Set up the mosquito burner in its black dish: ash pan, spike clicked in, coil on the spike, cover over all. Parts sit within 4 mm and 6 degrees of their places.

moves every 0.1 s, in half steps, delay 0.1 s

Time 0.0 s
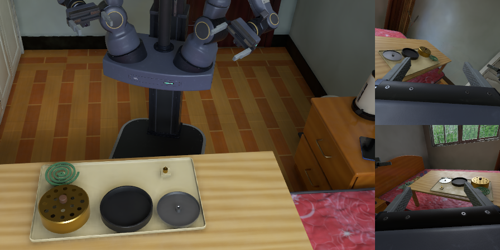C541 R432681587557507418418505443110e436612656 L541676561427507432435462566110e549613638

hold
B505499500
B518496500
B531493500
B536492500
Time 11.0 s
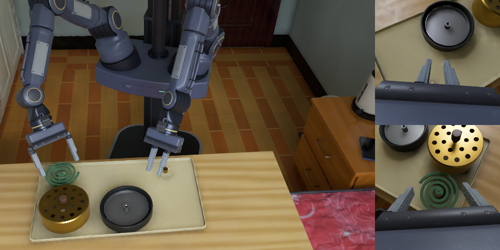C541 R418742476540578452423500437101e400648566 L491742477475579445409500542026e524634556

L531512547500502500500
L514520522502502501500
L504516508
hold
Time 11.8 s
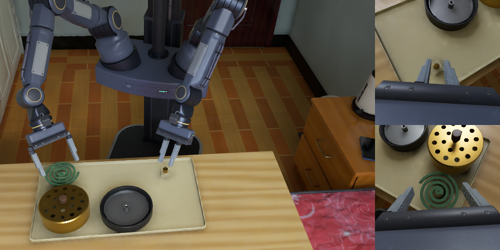C541 R418742476540578452423500437101e400648566 L498745488473580446410500543026e541634556

L498518496
L500520497
L500516500
L502508501
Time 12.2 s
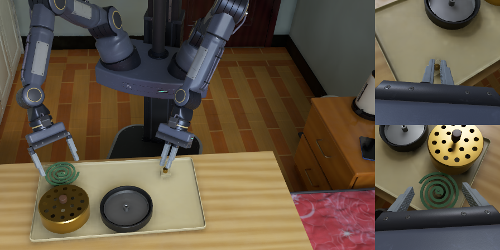C541 R418742476540578452423500437101e400648566 L498748487474580446410500544012e542637554

hold
hold
L499498502500500500488
hold
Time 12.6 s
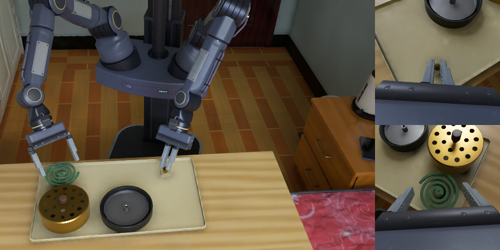C541 R418742476540578452423500437101e400648566 L498749487473580446410500543012e543638553

hold
L502500501
hold
hold
L500488503
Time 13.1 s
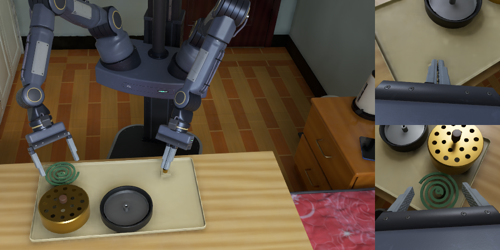C541 R418742476540578452423500437101e400648566 L498749487473580446410500543002e543638553

L500474503
L498458499
L494452491
L474462461
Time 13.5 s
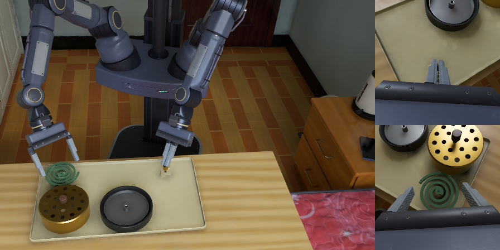C541 R418742476540578452423500437101e400648566 L498744487473580446410500543002e540634556

L453480432
L441494418e378532482
L438496411e386548477
L438496411e400560475
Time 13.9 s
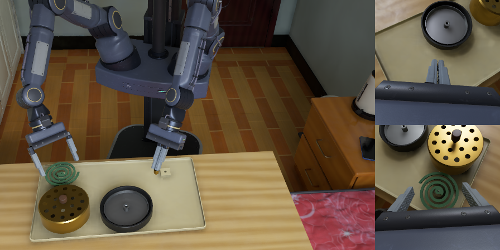C541 R418742476540578452423500437101e400648566 L489739474473580446410499544002e518634557

L440498413e415570474
L443498418e431576470
L450502425e448576470
L467512450e473560476
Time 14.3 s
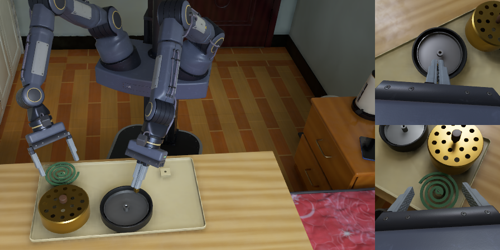C541 R418742476540578452423500437101e400648566 L476739455474580446410500544002e498648552

L484520474
L499514492
hold
hold
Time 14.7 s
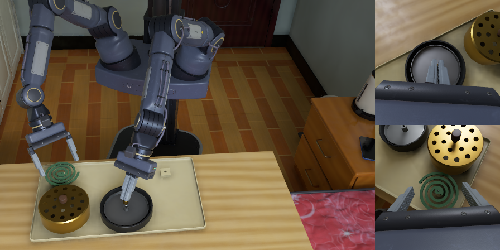C541 R418742476540578452423500437101e400647566 L470742447474580446410500544002e494657548

hold
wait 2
L502504501
L500510500
L500514500
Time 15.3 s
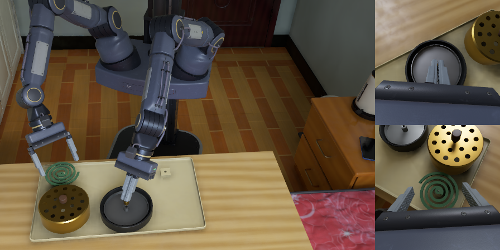C541 R418742476540578452423500437101e400648566 L471743447474580446410500543002e495657548

L502512501
L502512504
L502514504
L502514501
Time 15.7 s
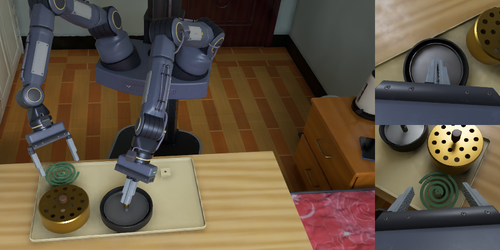C541 R418742476540578452423500437101e400648566 L471746447474580446410500543002e495659547

L502522504
L502528504501500498500
L502534504
hold
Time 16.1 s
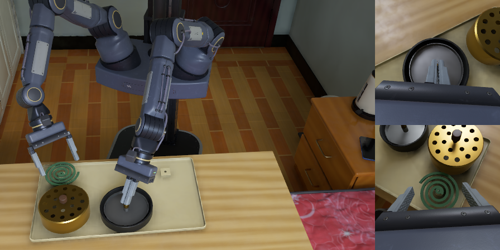C541 R418742476540578452423500437101e400648566 L470746447473578444410500543002e495659546

hold
L502520504
L502510504
L502500504
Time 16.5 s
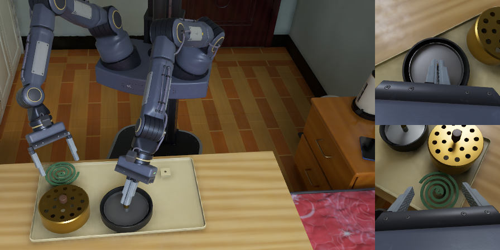C541 R418742476540578452423500437101e400648565 L470747447473578444410500543002e495660546

L502492504
L500490503
hold
hold
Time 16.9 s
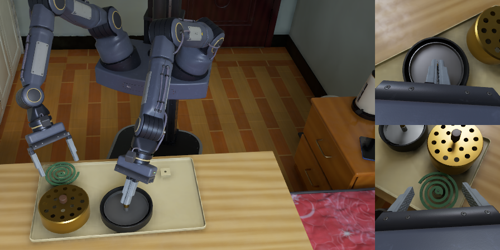C541 R418742476540578452423500437101e400648566 L470746447474580446410500543002e494659547

hold
L503500502
L503504502500500500510
L503502502500500500509
L502500501
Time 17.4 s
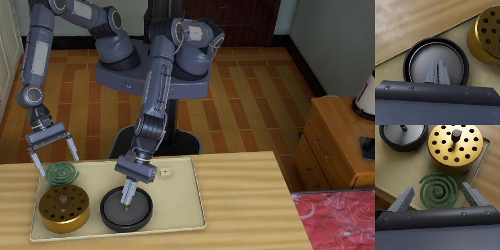C541 R418742476540578452423500437101e400647566 L471746447474580446410500543002e494659547

hold
hold
hold
hold
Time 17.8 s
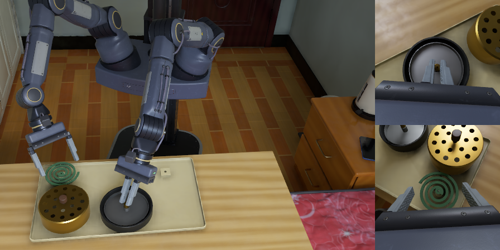C541 R418742476540578452423500437101e400647566 L471746447474580446410500543011e494660547

hold
R499508502 L503480502
R499520502 L505460503
R499528502 L517438507
R500528500 L536426511
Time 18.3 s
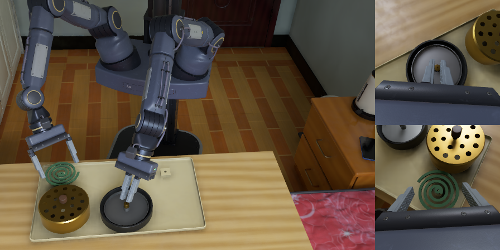C541 R418745476540578452423500437101e399649565 L471741447474580446410500543011e495657548

R502522501 L565436519
R502518501500500500497 L587452526
R502508501 L598468528
L602474529
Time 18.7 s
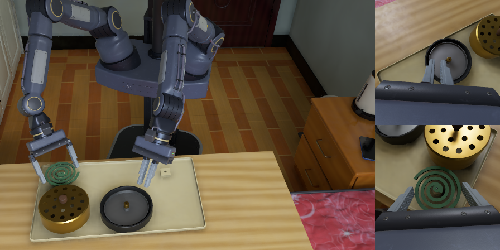C541 R418750475540578452423500436101e398652563 L486728452474580445410500543011e503645552

L601478531
R500498503499500502497 L602478529
L598478528
R502498501500500500497 L587478526
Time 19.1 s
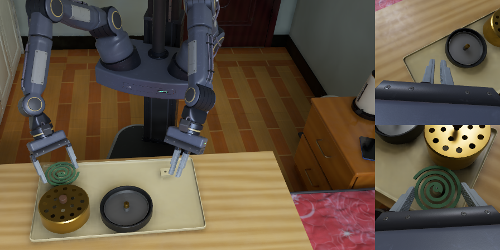C541 R418750476539578452423500437095e398653563 L508724458474580445410500543011e518635556

L566484520
L544490514
L520494507
L508498503
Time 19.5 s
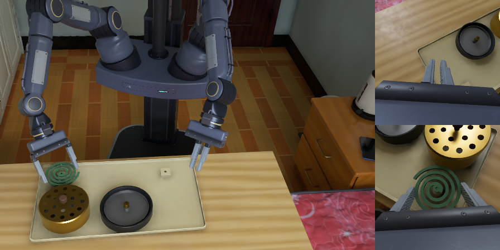C541 R418750475539578452423500437094e398653563 L521721461474580445410500543011e528631559

hold
hold
R500488503
R500474503
R500456503
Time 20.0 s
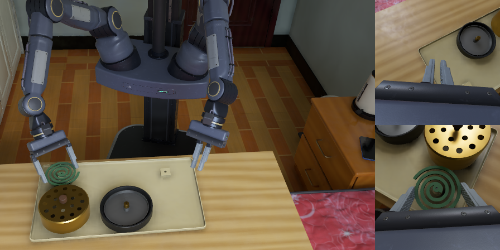C541 R418750476539578452423500437094e398652563 L521721461474580446410500543011e529631559

R506450499
R529456487
R554472472
R576486463
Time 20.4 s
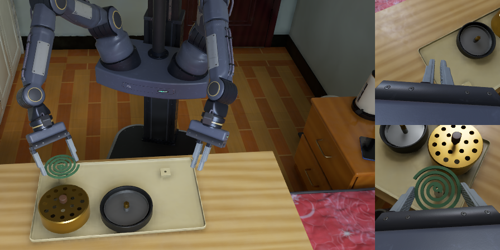C541 R420741474539578452423500437094e402647565 L521721461474580446410500543011e529631559

R586494458
R589498458
R590498456
R590498456
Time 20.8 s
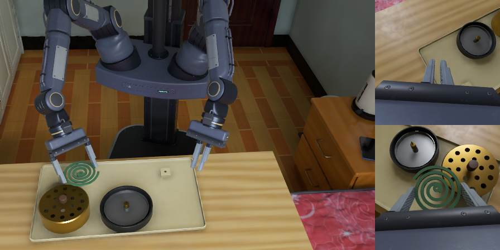C541 R438739465539578452423500436094e414649559 L521721461474580446410500543011e529631559

R589498458
R589498458
R587498457
R578506460
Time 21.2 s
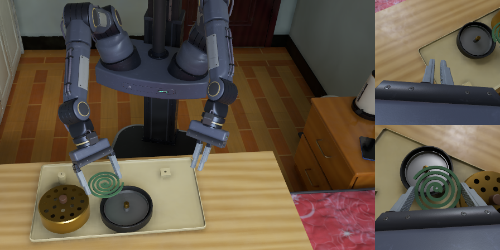C541 R457739456539579452423500436094e429656553 L521721461474580446410500543011e529631559

R567516469
R540526482498500499500
R513526495
R500516500
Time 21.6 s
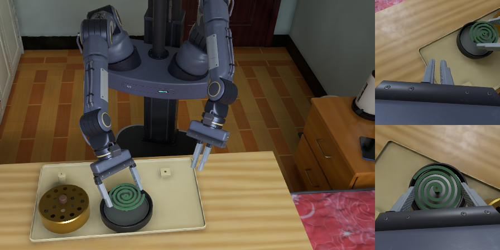C541 R471743449539579452423500436094e439666549 L521721461474580446410500543011e529631559

hold
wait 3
R498498503
hold
R498498503
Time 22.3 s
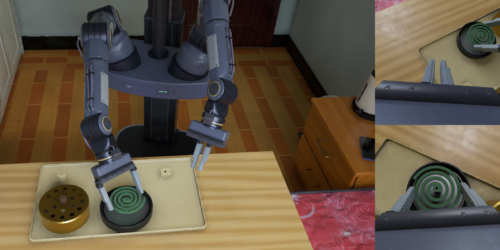C541 R471745448540578452423500436094e439667548 L521721461474580446410500543011e529631559

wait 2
R498504503
R498508503
R498512503
R499512502
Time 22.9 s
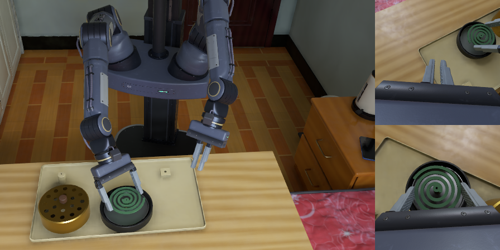C541 R471746449540578452423500436094e439668548 L521721461474580446410500543011e529631559

R499512502
R499508504
R499502504
hold
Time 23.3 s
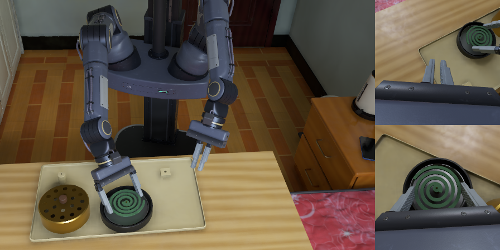C541 R471749449540578452423500437094e438669548 L521721461474580446410500543011e529631559

R499498502
hold
R499498502500500500516
hold
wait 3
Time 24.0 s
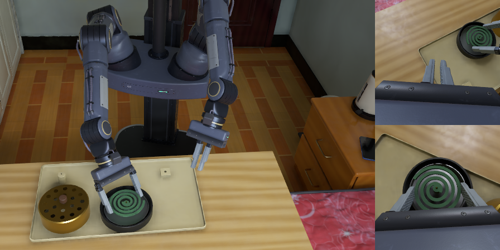C541 R471749449540578452423500436101e439669547 L521721461474580446410500543011e529631559

hold
R499496502
R499482502
R499464502
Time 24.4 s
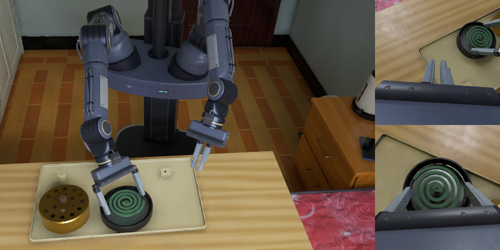C541 R471749449540578452423500436110e439669547 L521721461474580446410500543011e529631559

R498440503
R489428502500502500482
R460436498500512500500
R426456494500522500463
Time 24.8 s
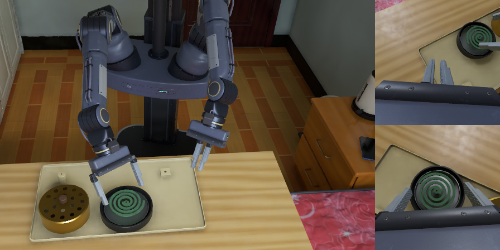C541 R469736448539578451422500438110e439663550 L521721461474580446410500543011e529631559

R405478491500528500500
R397492490500530500460
R399498489500530500463
R398498488500532500461
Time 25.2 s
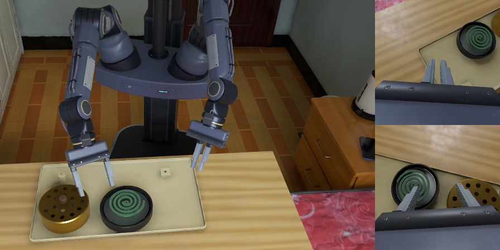C541 R449732446528578444411500455070e434658552 L521721461474580446410500543011e529631559

R404498490499530502500
R416502494499526502488
R445510498500516500500
R476518500500508500500
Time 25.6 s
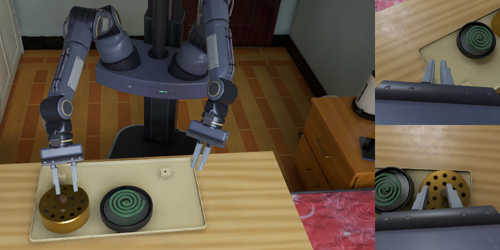C541 R429733444516578440403500475036e430658552 L521721461474580446410500543011e529631559

R492514501
hold
R499498502
hold
R499500502
R499512502
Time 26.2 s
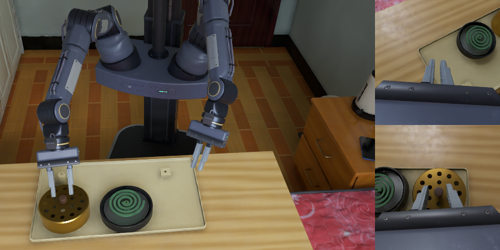C541 R428735443514578439403500477036e429659551 L521721461474580446410500543011e529631559

R499524502
R499528502
R499526502
R500514503
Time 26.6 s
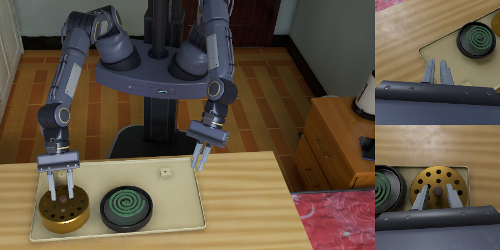C541 R427740443514578439403500477036e428662550 L521721461474580446410500543011e529631559

R499504502
hold
R499498502500500500464
hold
hold
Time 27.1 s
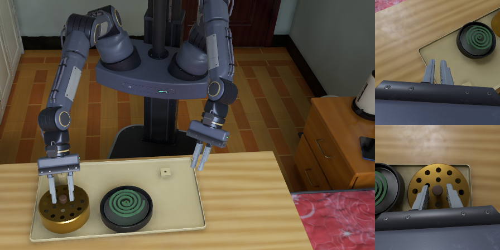C541 R427742443514578439403500477036e428663550 L521721461474580446410500543011e529631559

hold
hold
hold
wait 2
R500482503
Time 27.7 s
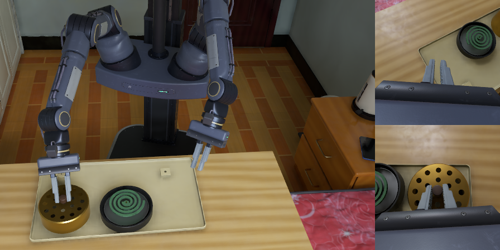C541 R427742443514578439403500477021e428663550 L521721461474580446410500543011e529631559

R500460503
R508432503
R524420505
R556440508
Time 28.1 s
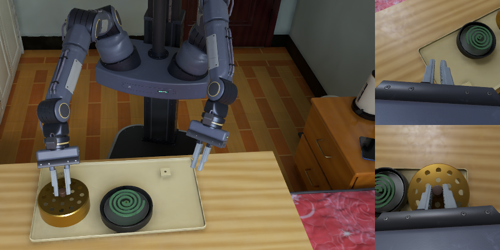C541 R429732443514578440403500477021e429659551 L521721461474580446410500543011e529631559

R586470510
R602488512
R607494512
R604496513
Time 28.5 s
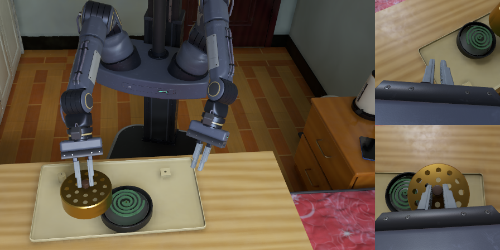C541 R447726445514578440403500477021e440654555 L521721461474580446410500543011e529631559

R602500512
R591512511
R576526510
R544530507
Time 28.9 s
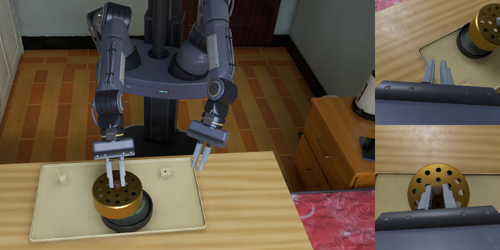C541 R468728447514578440403499477021e454655557 L521721461474580446410500543011e529631559

R517528504
R500518503
hold
R498498503
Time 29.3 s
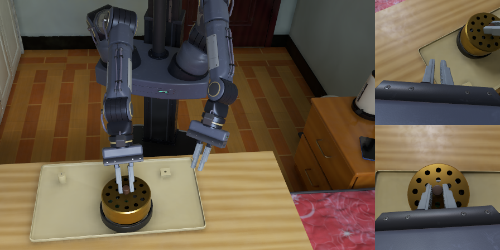C541 R472734447514578439403500477021e458658556 L521721461474580446410500543011e529631559

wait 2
R499500502
R498504503
R498508503
R499508504
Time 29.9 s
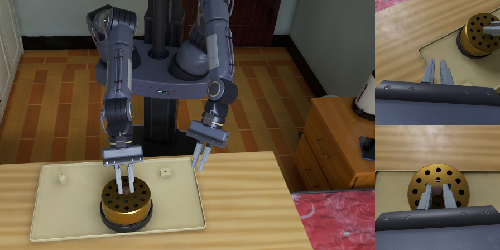C541 R472735447514578440403500477021e458659556 L521721461474580446410500543011e529631559

R500506503
R499506502
R498506503
R498506503
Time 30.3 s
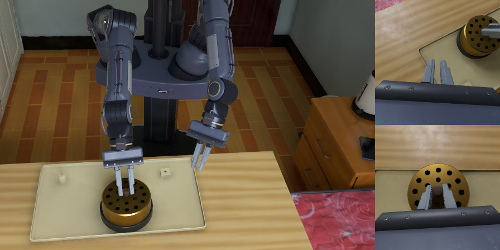C541 R472737448514578440403500477021e458660555 L521721461474580446410500543011e529631559

R499506502
R499506502
R499506502
R498506503
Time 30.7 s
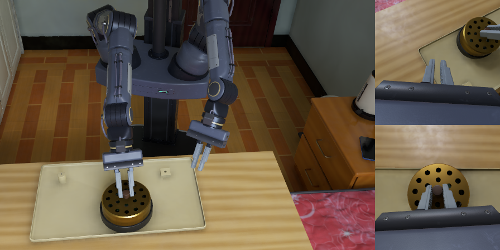C541 R472739447514578440403500477021e458661555 L521721461474580446410500543011e529631559

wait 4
R499500502500500500515
hold
hold
hold
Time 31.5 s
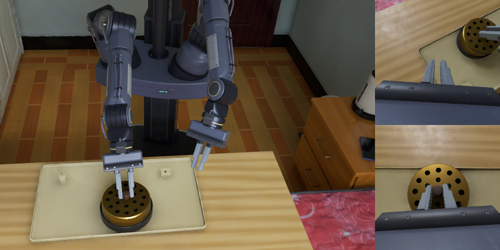C541 R472740448514578439403500477021e457661555 L521721461474580446410500543011e529631559

hold
hold
R499496504
R499484504
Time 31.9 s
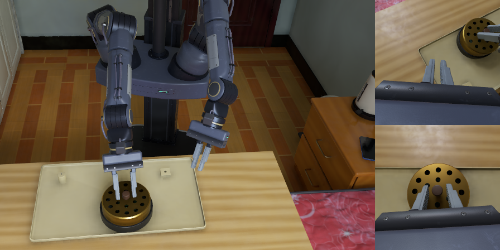C541 R472740447514578440403500477036e457661555 L521721461474580446410500543011e529631559

R499468504
R497450515
R492436529
R488434548
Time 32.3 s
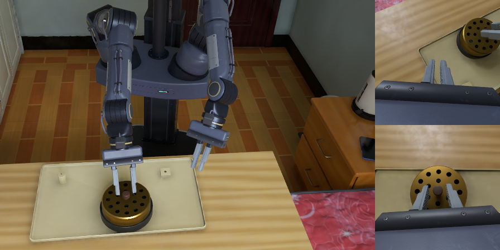C541 R471734449514578439403500477036e458657557 L521721461474580446410500543011e529631559

R485442563
R484446567
R485454558e498446548
R489468543
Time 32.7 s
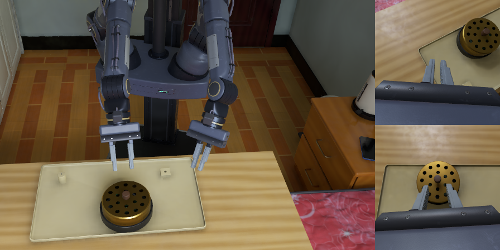C541 R468721461514578439403500476036e456641567 L521721461474580446410500543011e529631559

R492480529
R497488515
R498494506
hold
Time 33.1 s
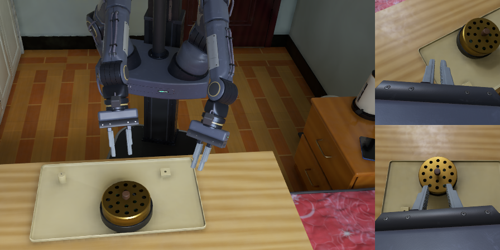C541 R467716467514578439403500477036e455635573 L521721461474580446410500543011e529631559

hold
hold
hold
hold
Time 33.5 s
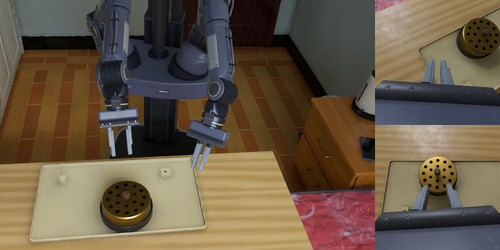C541 R467716467514578439403500477036e455635573 L521721461474580446410500543011e529631559

hold
hold
hold
hold
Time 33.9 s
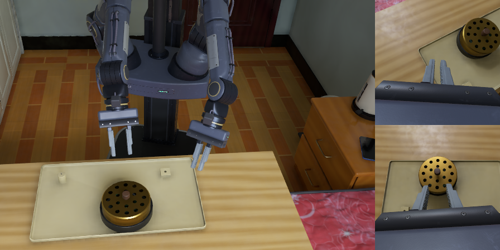C541 R467716467514578440403500477036e455635573 L521721461474580446410500543011e529631559

done
